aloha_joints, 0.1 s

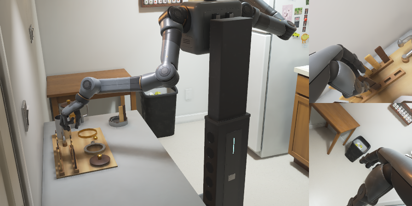R joints -29 61 57 134 80 -89 13, 373 -477 1343, 0 0 -100, 100 0 0, 96, tips 17 -13 122, 29 106 123, 6 107 125, -18 107 121. L joints -36 23 41 95 18 -53 40, 132 731 984, 0 -1 -100, -23 -97 1, 20, tips 17 -28 124, 25 -65 125, 6 -66 125, -13 -40 67. Torso joints 893. Base. Camera -1295 1072 1603, 82 -45 -34, -49 -87 -3
[-0.623, 0.397, 0.712, 1.650, 0.311, -0.925, 0.697, 0.21, 0.017, -0.028, 0.124, 0.025, -0.065, 0.125, 0.006, -0.066, 0.125, -0.013, -0.040, 0.067, -0.512, 1.061, 0.992, 2.341, 1.401, -1.547, 0.226, 1.00, 0.017, -0.013, 0.122, 0.029, 0.106, 0.123, 0.006, 0.107, 0.125, -0.018, 0.107, 0.121, 0.893, 0.000, 0.000, 0.000]

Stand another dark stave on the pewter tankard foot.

[-0.587, 0.401, 0.719, 1.575, 0.272, -0.895, 0.723, 0.22, 0.017, -0.028, 0.124, 0.025, -0.065, 0.125, 0.006, -0.066, 0.125, -0.013, -0.040, 0.067, -0.513, 1.061, 0.992, 2.340, 1.401, -1.547, 0.224, 1.00, 0.017, -0.013, 0.122, 0.029, 0.106, 0.124, 0.006, 0.107, 0.125, -0.018, 0.107, 0.121, 0.893, 0.000, 0.000, 0.000]
